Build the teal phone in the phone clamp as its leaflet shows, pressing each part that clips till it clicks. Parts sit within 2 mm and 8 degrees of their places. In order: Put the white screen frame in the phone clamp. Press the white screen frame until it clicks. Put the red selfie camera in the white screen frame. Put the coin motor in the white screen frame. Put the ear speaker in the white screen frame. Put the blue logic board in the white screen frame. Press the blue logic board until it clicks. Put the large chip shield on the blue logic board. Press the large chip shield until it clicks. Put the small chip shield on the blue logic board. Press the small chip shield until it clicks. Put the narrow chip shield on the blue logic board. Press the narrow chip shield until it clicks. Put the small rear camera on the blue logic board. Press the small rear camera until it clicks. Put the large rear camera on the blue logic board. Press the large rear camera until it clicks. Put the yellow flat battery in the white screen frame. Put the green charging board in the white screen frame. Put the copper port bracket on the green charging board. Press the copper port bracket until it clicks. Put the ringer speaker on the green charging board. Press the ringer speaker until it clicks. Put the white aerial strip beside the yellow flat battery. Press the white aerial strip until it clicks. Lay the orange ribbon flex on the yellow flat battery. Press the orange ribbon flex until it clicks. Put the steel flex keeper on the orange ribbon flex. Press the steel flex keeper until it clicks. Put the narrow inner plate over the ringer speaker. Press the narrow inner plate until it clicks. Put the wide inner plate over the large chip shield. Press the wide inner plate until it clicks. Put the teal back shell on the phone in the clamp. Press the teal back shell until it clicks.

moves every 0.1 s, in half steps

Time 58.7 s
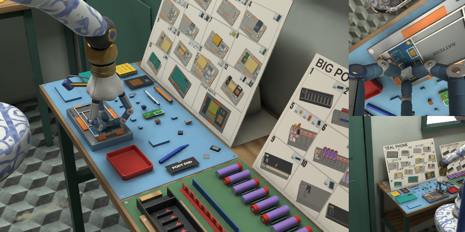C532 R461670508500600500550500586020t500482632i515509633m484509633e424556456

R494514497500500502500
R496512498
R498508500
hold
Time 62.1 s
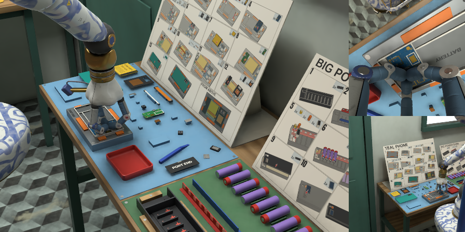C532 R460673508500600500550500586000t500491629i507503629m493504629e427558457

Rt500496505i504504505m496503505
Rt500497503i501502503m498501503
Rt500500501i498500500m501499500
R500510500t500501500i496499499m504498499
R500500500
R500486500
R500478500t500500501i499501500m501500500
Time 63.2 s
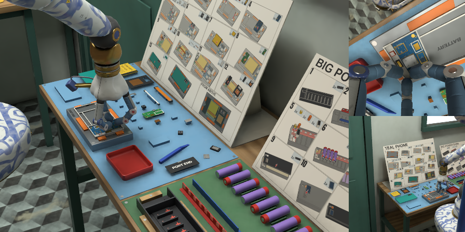C532 R466669506500600500545500589015t500484632i513507632m487508632e426559454

R604494464500474500500i503502501
R617494460500472500500
R619496460498472500500e547554491
R619500460498472498500e548556501
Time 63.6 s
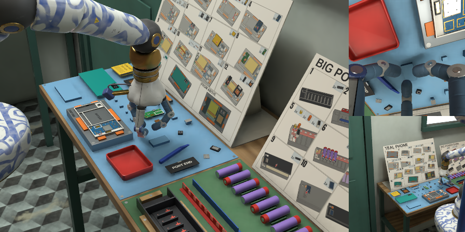C532 R490668498499600500525500597021t500481632i516509632m484509632e436571449

R617504460498472496500
R614508461498472496500
R608512463498472498500
R583528472498476498500
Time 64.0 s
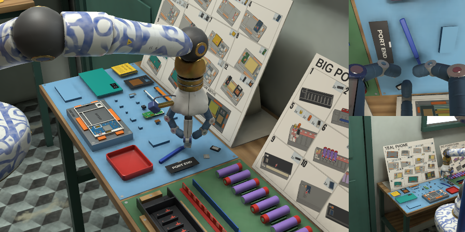C532 R515669490499600500504500600021t500481632i516509632m484509632e447586452

R556538482498482496500
R529526491498490496500
hold
hold
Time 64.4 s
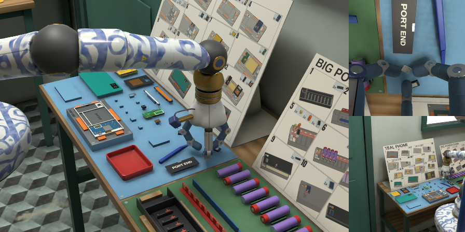C532 R523675487500600500495500600021t500481632i516509632m484509632e451594454

hold
R502508502500502500500
R504516502500504500500
R504516502
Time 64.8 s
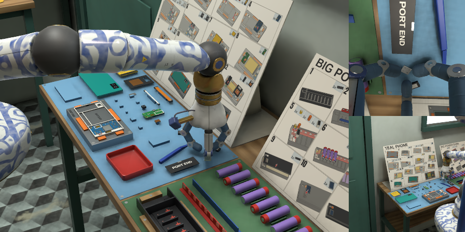C532 R523677488500600499497501600021t500481632i516509632m484509632e452594455

R502512500
R500510500
R500506500
hold
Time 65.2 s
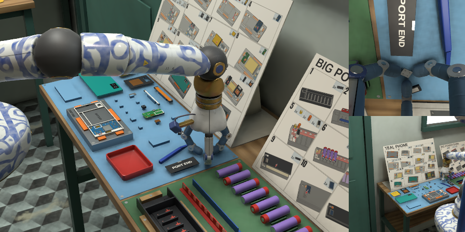C532 R523679488500600499497501600021t500481632i516509632m484509632e452596455

R500500500t500503500i498499500m502499500
Rt500506500i496498500m504498500
Rm504498500
Rt500504500i496497500m504498500
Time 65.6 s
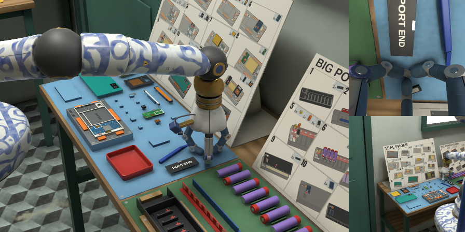C532 R523679488500600499497501600013t500486633i513508633m487507633e452596455

Ri498499500m502499500
Rt500501499i497498498m503499498
Rt500503497i495497496m505497496
hold
hold
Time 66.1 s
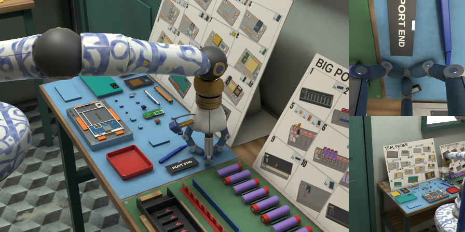C532 R523679488500600499497501600013t500486633i513507633m487507633e452596455

R500492500m505498497
R496482502t500503498
R479460506500494500500
R459446510500488500500
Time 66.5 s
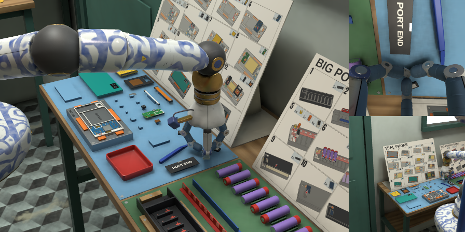C532 R521674488500600499495501600013t500486633i513507633m487507633e450592454

R430460517500484500500
R405480525502480500500
R395490527502480502500
R393494527500480502500e454448479
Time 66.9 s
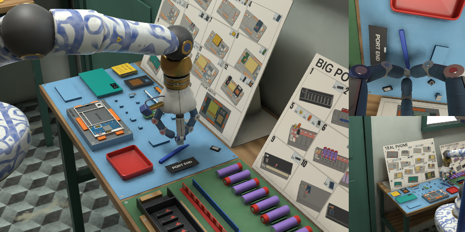C532 R503668493501600500482501598013t500486633i513507633m487507633e441580446

R392498529500478502500e455450485
R392500529500478502500
R395502527502478504500
R395504527502480504500
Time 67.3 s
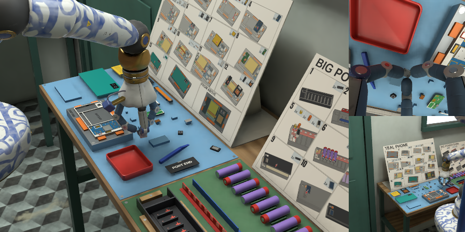C532 R479668499502600499466501594013t500486633i513507633m487507633e431570444

R395506527500480502500
R403506526500480502500
R426502521502482502500
R450498513502486502500
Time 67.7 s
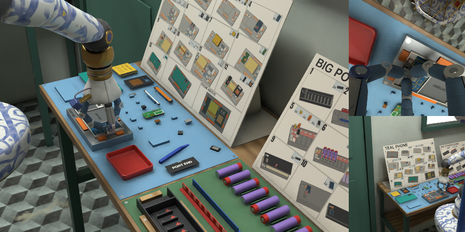C532 R459669504502600499453501588013t500486633i513507633m487507633e425563444

R473498507
R492500501500496502500
R500500500500498502500
hold
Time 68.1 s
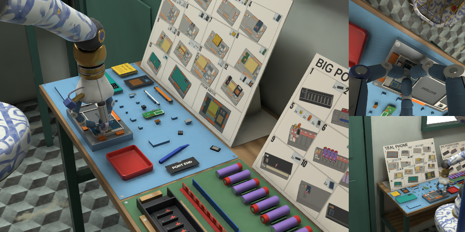C532 R456669505501600499449501586013t500486633i513507633m487507633e424563444

hold
hold
R498506500502500502500
R498512500
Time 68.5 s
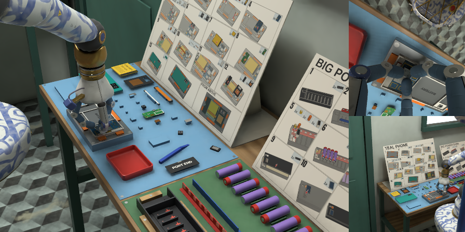C532 R455670505500600500449500586013t500486633i513507633m487507633e424563444

R498512498
R498508500
R500504500
Rt500502498i496498497m503498497
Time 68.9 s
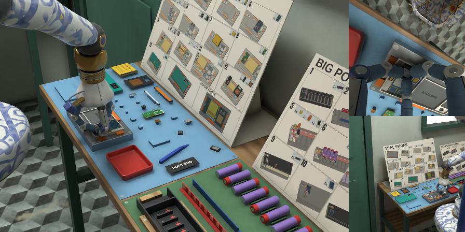C532 R455672504500600500449500586013t500486633i513507633m487507633e425564444

R500502500t500501499i499499499m501499499
Rt500499500i501500500m499500500
Rt500499500i501501500m499501500
Rt500498500i502502500m498502500
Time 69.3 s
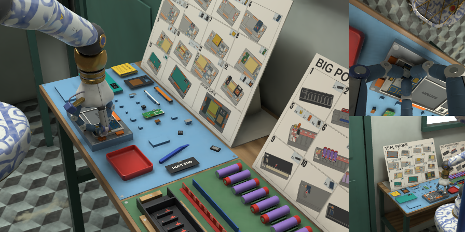C532 R455672505500600500449500586014t500485633i513507632m487507633e426564444

Rt500497500i503502500m497502500
Rt500496500i504502501
Ri504502501
R500498500
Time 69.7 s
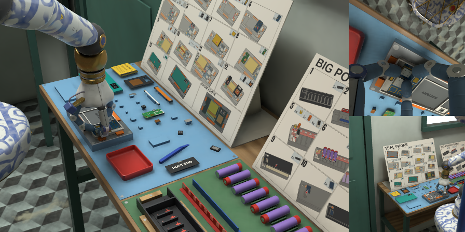C532 R455672505500600500449500586021t500481632i516509632m484509633e426564444

R500496500i503502501
R500492500i502501501
R500486500i499500500
R500482500i498499500
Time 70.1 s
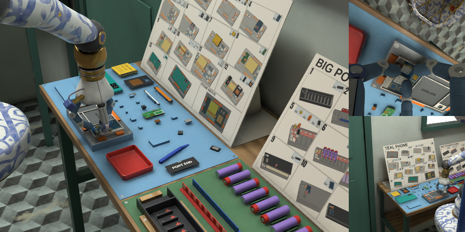C532 R455670505500600500449500586022t500481632i518510633m484509633e425564443

R500488500
Rt500501500
hold
hold
R500504500500538500500t500502500i497498500m503499500
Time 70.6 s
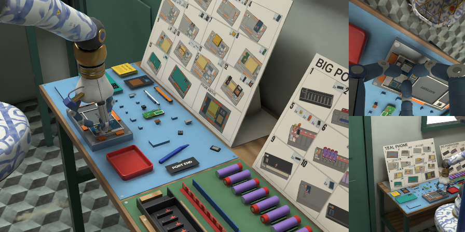C532 R455669505500600500449500586021t500482632i516509633m484509633e424563443

R500508500500574500500t500504500i496497500m504498500
R500508500500580500500t500504500i495497500m504498500
R502506498500574500500t500504500i495497500m504497500
R502506498500564500500t500504500i496498500m504498500
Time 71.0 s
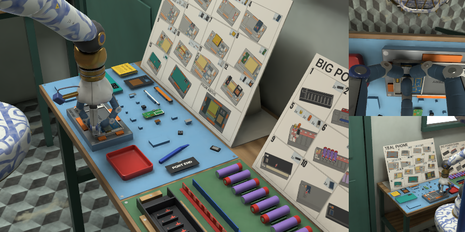C532 R455671504500600500503500600011t500486632i511506633m488507633e422558450

R500504498500552500500t500499500i499500499m501500499
R500502500500536500500t500504497i493496495m506496495
R500504500500522500500t500502500i499500500m501499500
R500508500t500503499i496498498m504498498
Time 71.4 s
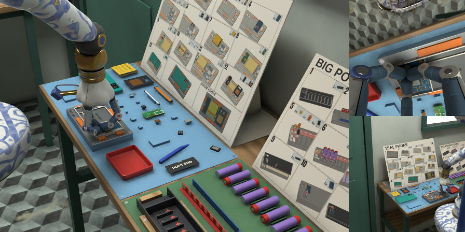C532 R455672504500600500533500594002t500490631i507504631m492504630e422556453

R500512500500502500500t500507496i491495493m509495493
R500514500t500500501i502501501m499501501
R500516500m499501502
Rt500499502i501501502m500500501
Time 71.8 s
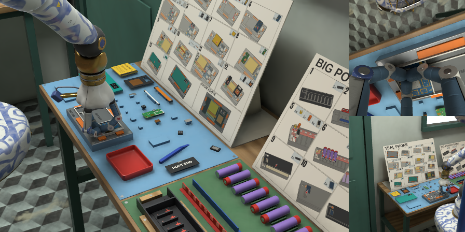C532 R455673504500600500534500594000t500492630i506503629m492504630e423556453

Rt500501501i497499500m504498499
Rt500504499i493497497m508496496
Rt500505497i492495495m509495494
R500510500i492496495
R500500500t500505498m508496495
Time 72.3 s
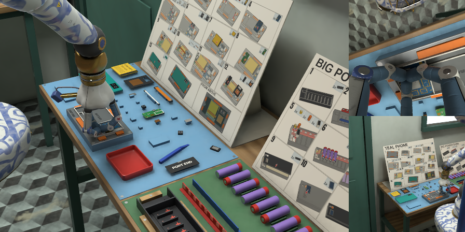C532 R455673504500600500534500594000t500492629i505503629m493503630e423556453

R500486498i493496496
R500478500t500502499i496498497m505498497
R500476504t500498501i502501501m500501500
R504484521500496504500t500490503i510506503m491506502
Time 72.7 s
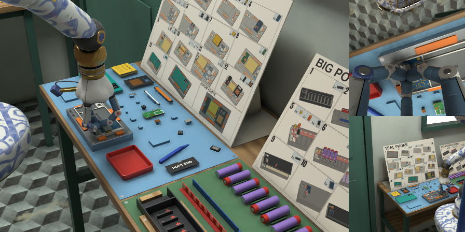C532 R455669505500600500533500594001t500491631i507503630m493504631e420555453

R508494541497490508500t500484503i515509503m486509502
R515496572495486510500t500481502i518511502m483510502
R518494596495484512500t500483503i517510505m483510505
R520494605495484512500t500485508i517510511m483509511
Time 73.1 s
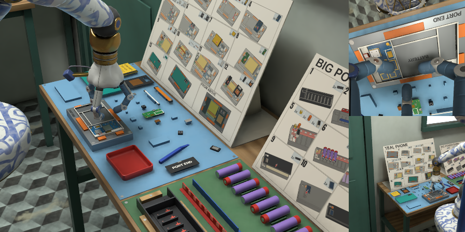C532 R459668522492600496523506597046t500468635i527515636m473516635e432561461

R521496607495484512500t500484512i515509512m484509513
R521500607497484512500i510506509
R521504607497482512500i505503504
R520506603497484512500
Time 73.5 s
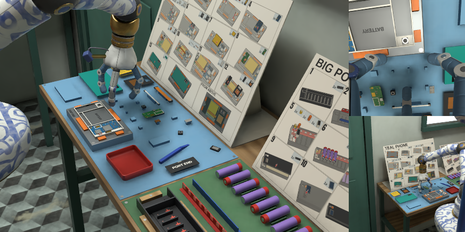C532 R463668545483598490509511599075t500455646i540523647m460523647e447572479

R518506596499486510500
R514504576499486508500t500499500
R509500547499488506500
R504500522500494504500
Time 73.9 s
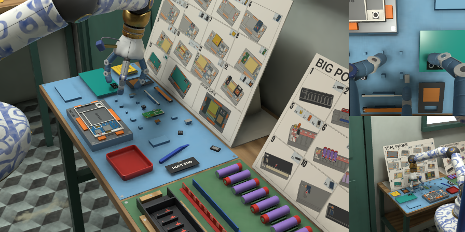C532 R466668559478597487500513599076t500454646i540523647m460523647e452583495

hold
hold
hold
R504506500502500498500
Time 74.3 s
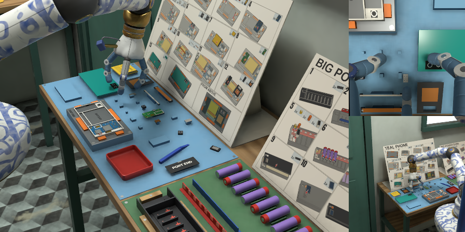C532 R466669560477597487499513599076t500454646i540523647m460523647e452584496

R506514501
R504516500500500498500
R500514500
R500510498
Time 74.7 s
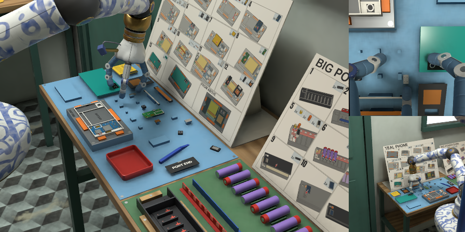C532 R466672560478597487499513599076t500454646i540523647m460523647e453585496

R500506498
R490502495
R483500490e495486493
R489500493
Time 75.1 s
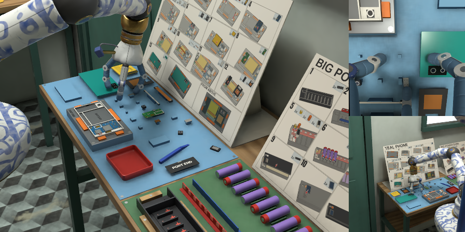C532 R464672558479597487499513599076t500454646i540523647m460523647e453584495

hold
hold
hold
hold
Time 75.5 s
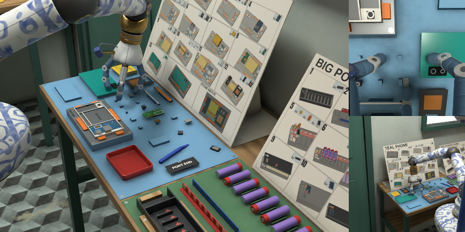C532 R464672559478597488499513599076t500454646i540523647m460523647e452583495

hold
hold
hold
R490500495
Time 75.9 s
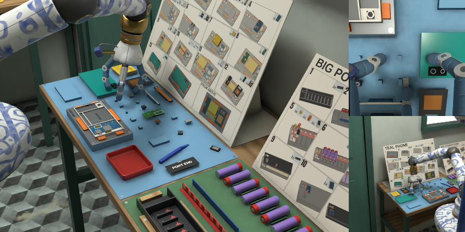C532 R464672559478597488499513599076t500454646i540523647m460523647e452583495

R483500490m501500500
R487500493
hold
hold
hold
